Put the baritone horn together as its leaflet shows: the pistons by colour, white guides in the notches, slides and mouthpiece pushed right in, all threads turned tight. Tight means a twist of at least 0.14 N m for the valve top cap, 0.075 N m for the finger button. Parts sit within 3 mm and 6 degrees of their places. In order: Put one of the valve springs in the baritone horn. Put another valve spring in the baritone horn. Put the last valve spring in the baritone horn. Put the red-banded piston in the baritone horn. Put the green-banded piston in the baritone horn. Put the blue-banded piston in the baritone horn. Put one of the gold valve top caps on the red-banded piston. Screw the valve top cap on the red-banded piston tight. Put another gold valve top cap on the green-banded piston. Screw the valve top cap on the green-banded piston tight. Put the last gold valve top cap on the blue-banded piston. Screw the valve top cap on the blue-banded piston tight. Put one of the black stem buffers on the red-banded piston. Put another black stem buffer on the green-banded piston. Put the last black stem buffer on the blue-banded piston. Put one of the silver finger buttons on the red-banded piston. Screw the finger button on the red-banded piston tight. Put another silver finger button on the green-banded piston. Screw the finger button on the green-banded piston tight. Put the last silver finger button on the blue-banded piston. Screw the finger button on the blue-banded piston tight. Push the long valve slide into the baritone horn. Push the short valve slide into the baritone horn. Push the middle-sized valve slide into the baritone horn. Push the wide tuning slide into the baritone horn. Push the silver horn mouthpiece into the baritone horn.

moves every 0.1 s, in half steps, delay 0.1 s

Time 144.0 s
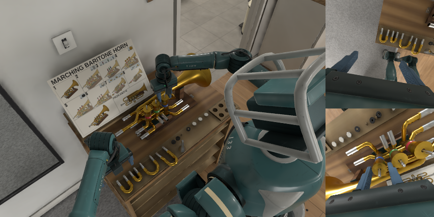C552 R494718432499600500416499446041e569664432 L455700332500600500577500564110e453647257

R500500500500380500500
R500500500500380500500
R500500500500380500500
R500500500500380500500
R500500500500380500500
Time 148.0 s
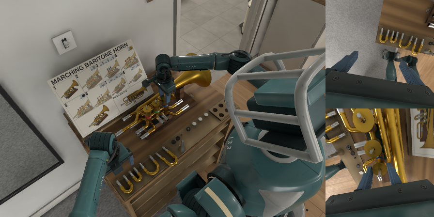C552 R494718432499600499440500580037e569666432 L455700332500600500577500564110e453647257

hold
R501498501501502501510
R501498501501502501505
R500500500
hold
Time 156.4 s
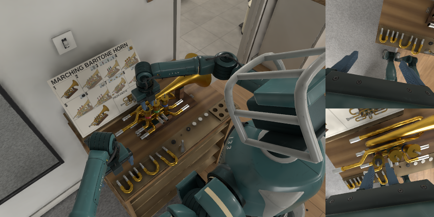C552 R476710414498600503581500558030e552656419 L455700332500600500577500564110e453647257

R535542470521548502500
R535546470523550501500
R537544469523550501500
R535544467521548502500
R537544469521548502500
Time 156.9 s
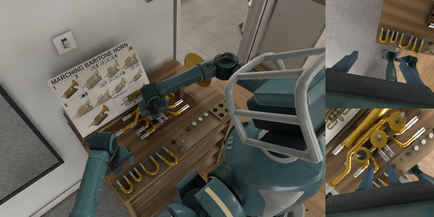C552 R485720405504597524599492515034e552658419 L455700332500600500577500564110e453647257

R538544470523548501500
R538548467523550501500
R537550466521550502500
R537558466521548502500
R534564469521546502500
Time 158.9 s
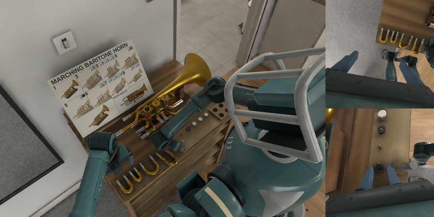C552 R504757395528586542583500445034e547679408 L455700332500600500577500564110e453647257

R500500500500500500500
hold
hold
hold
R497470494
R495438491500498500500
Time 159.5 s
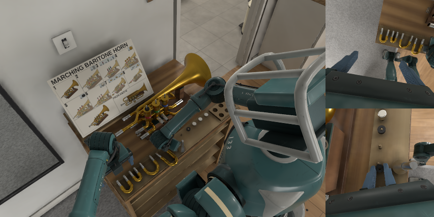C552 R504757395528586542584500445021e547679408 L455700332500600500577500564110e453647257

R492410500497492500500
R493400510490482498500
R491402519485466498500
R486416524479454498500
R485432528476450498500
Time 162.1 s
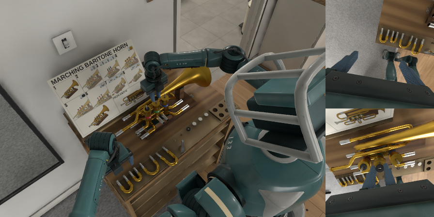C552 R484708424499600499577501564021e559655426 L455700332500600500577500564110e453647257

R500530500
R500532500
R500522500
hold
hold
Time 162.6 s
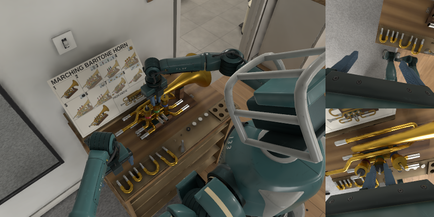C552 R484716424500600499577501564021e559659426 L455700332500600500577500564110e453647257

R500500500499498501508
hold
R500500500500500500500
hold
R500496500
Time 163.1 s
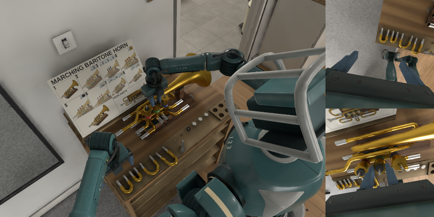C552 R484716424499600499577502564029e560659426 L455700332500600500577500564110e453647257

R500474500
R504456499
R521470494
R544502489500500500507
R561536487
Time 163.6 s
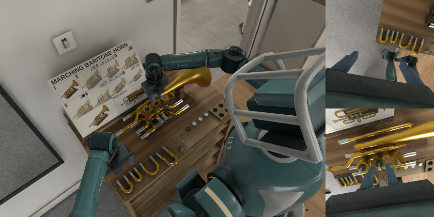C552 R486710423499600499577501564029e561656427 L455700332500600500577500564110e453647257

R569554483
R574566480
R574568480
R574570480
R573568481
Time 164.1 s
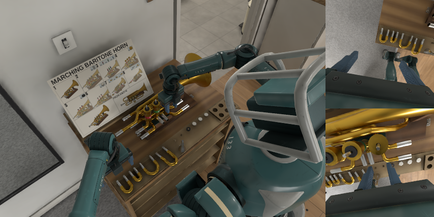C552 R501721419499600499577501564036e577662436 L455700332500600500577500564110e453647257

R571570483501500499500
R569570483
R554566485
R537554490
R517532495
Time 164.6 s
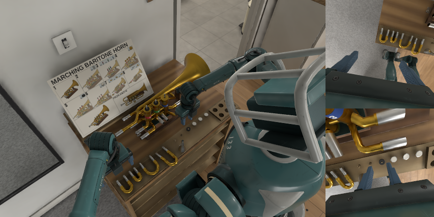C552 R521741414499600500577500564036e589670440 L455700332500600500577500564110e453647257

hold
hold
hold
R499520499
R497542497
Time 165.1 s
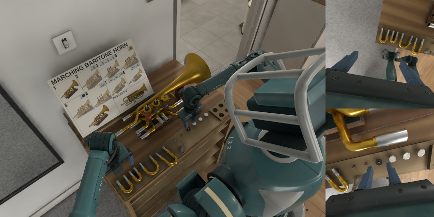C552 R523746414499600500577500564036e591672440 L455700332500600500577500564110e453647257

R499552499497500500500
R500544500
R500528500
hold
R499500499
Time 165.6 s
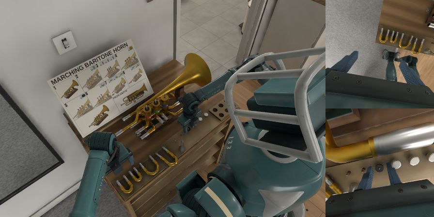C552 R523756413499600499577501564036e590677439 L455700332500600500577500564110e453647257

R501500499500500500483
R500500500
hold
hold
hold
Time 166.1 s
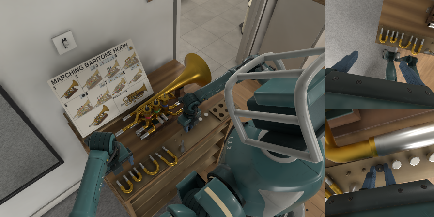C552 R523756413499600499577501564021e590677438 L455700332500600500577500564110e453647257

hold
R500472500500500500497
R499442501500500500497
R491418505501500501497
R487410509500500500497
R478406515501500499497
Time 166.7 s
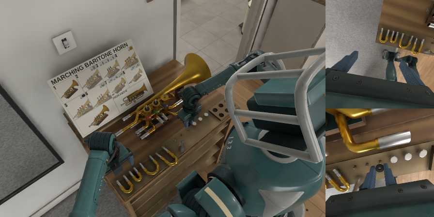C552 R522743414499600500577501564021e590673440 L455700332500600500577500564110e453647257

R470410520501500499497
R459416527500500500497
R449422534
R441428539
R438434542
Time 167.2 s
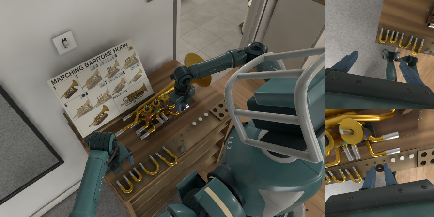C552 R512721420499600499577501564021e586662440 L455700332500600500577500564110e453647257

R436438543
R433442543
R442460538
R454478529
R475492518
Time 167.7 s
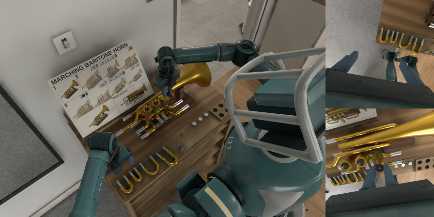C552 R496707431499600499577501564021e572655434 L455700332500600500577500564110e453647257

hold
hold
hold
R500510500
R500520500
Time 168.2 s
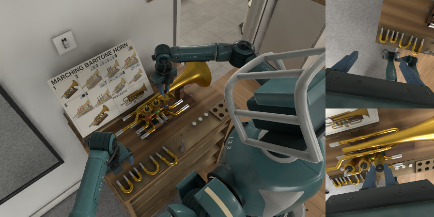C552 R494707432499600499577501564021e570655433 L455700332500600500577500564110e453647257

R500526500
R500528500
R499532499
R500532500
R500520500
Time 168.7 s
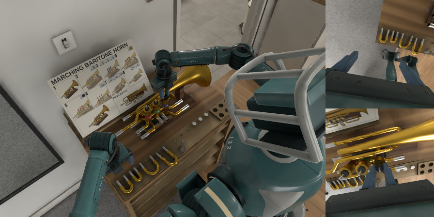C552 R494713432499600499577501564021e570658433 L455700332500600500577500564110e453647257

hold
hold
R500500500500498500500
hold
hold
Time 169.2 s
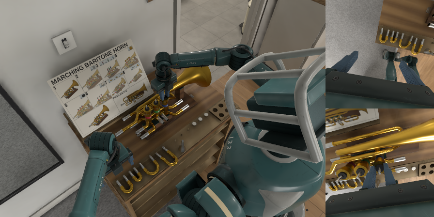C552 R494716432499600499576501565021e570659433 L455700332500600500577500564110e453647257

R500500500500500500508
hold
hold
hold
R500496500
R500476500
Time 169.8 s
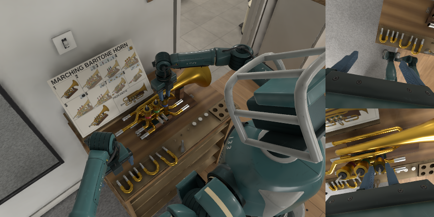C552 R494716432499600499576501565029e570659433 L455700332500600500577500564110e453647257

R503458500
R520470492
R542500486500502500508
R557534482
R566556480
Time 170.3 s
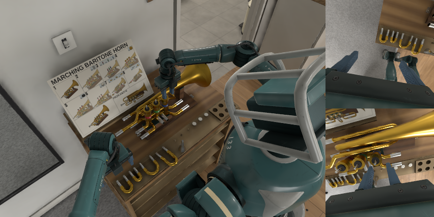C552 R498711431499600500576501565034e574657435 L455700332500600500577500564110e453647257

R569568477
R572572477499500499500
R570570478e559524516
R567570478
R567572478
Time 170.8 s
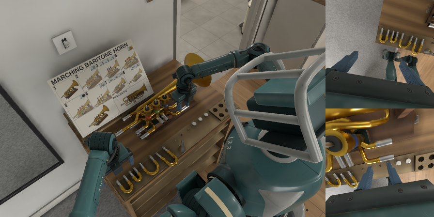C552 R518729425499600500577501564037e589664441 L455701332500600500577500564110e453647257

R563572480
R550564483
R534554487
R516532493
hold
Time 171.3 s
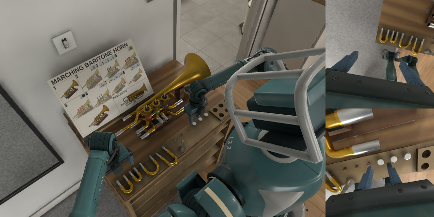C552 R530746420499600500577501564037e600671442 L455700332500600500577500564110e453647257

hold
hold
R501520501
R501542501
R501552501
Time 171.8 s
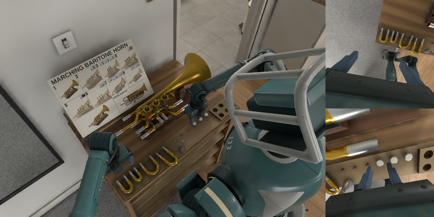C552 R531749421499600500577501564037e600672442 L455700332500600500577500564110e453647257

R499546501
R500528500
hold
hold
R500500500500500500480
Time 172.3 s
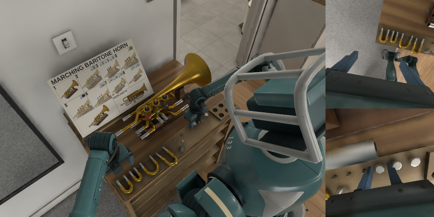C552 R531757421499600500577501564037e599677440 L455700332500600500577500564110e453647257

hold
hold
hold
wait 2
R497468500500500500495
R494434500
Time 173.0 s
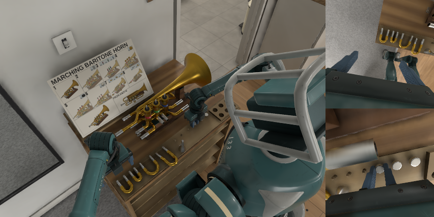C552 R531757421499600500577501564022e599677440 L455700332500600500577500564110e453647257

R486408499500496500500
R476404498500492500500
R456404497500488500500
R441412495500484500500
R422422493500480500500
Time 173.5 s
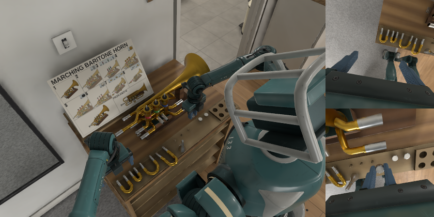C552 R526735420499600500573501568022e597667442 L455700332500600500577500564110e453647257

R414436493500478500500
R407444491500476500500
R403444489500474500500
R401446491500474500500
R403446492501474501500
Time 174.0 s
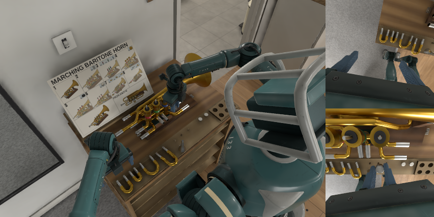C552 R506719418499600499560501580022e576660436 L455700332500600500577500564110e453647257

R404446491501474501500
R406446490501474501500
R418454491501478501500
R435462495501484501500
R463480499501492501500
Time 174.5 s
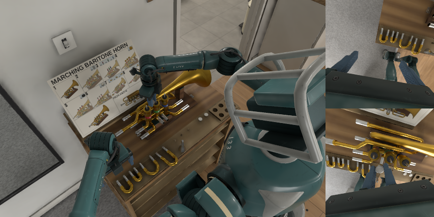C552 R479704415500600499538501593022e554654421 L455700332500600500577500564110e453647257

R487494501
hold
hold
R500514500
R500528500499500499500
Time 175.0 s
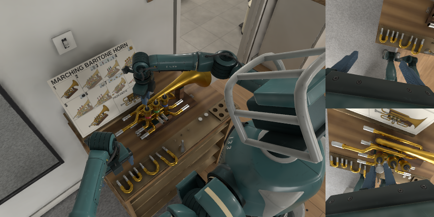C552 R475702415499600499534501594022e550652416 L455700332500600500577500564110e453647257

R500532500
R500524500
R500516500
R499512501
R500508500
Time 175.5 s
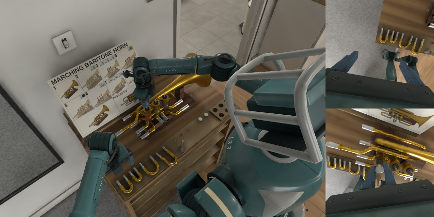C552 R475708415500600499534501594022e550656416 L455700332500600500577500564110e453647257

hold
hold
hold
R500502500500546500500
R500502500501596499500
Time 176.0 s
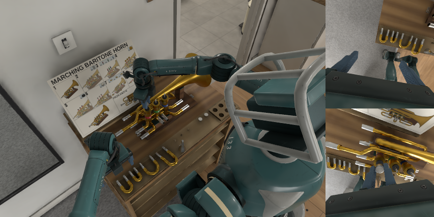C552 R475709415500600499534501594022e550656416 L455700332500600500577500564110e453647257

R500502500501620499500
R500502500501620499500
R501502501500620500500
R501502501501622499500
R501502501501620499500
